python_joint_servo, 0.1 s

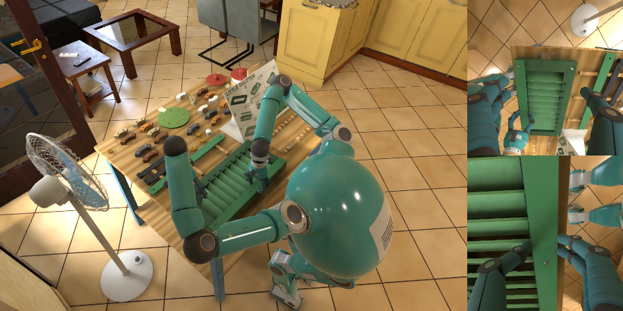R joints 148 36 -93 122 111 -66 -63, 308 48 62, 0 2 -100, -99 10 0, 36, tips 0 -28 145, 12 26 146, -12 26 147. L joints 150 96 -90 104 -58 105 37, 437 315 244, -2 -10 -99, 99 -11 -1, 113, tips 0 66 146, 12 -64 147, -12 -64 147. Torso joints 337. Base. Camera -60 744 1122, 39 -55 -74, -82 -57 0
right.servo_j([2.581, 0.634, -1.620, 2.137, 1.931, -1.160, -1.106])
right.gripper.move(0.036)
right.move_thumb(0.000, -0.028, 0.145)
right.move_index(0.012, 0.026, 0.146)
right.move_middle(-0.012, 0.026, 0.147)
left.servo_j([2.626, 1.678, -1.568, 1.814, -1.012, 1.840, 0.654])
left.gripper.move(0.113)
left.move_thumb(0.000, 0.066, 0.146)
left.move_index(0.012, -0.064, 0.147)
left.move_middle(-0.012, -0.064, 0.147)
torso.move(0.337)
base.move(0.000, 0.000, 0.000)

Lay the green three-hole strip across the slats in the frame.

right.servo_j([2.582, 0.635, -1.620, 2.137, 1.931, -1.159, -1.106])
right.gripper.move(0.041)
right.move_thumb(0.000, -0.030, 0.145)
right.move_index(0.012, 0.029, 0.146)
right.move_middle(-0.012, 0.029, 0.147)
left.gripper.move(0.097)
left.move_thumb(0.000, 0.058, 0.145)
left.move_index(0.012, -0.053, 0.147)
left.move_middle(-0.012, -0.053, 0.147)
